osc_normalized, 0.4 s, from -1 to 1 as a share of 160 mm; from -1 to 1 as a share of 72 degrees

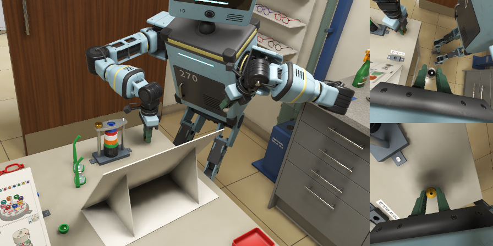R 416 -33 19, -1 -1 -100, -58 -81 2, 24. L 316 237 242, -20 -49 -85, -93 36 1, 23. Base. Camera 1400 677 888, -74 -41 -54, -55 83 12

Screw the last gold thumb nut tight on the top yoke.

[0.000, 0.000, 0.267, 0.007, 0.004, 0.229, 0.78, 0.000, 0.000, 0.000, 0.000, 0.000, 0.000, 0.75, 0.000, 0.000, 0.000]
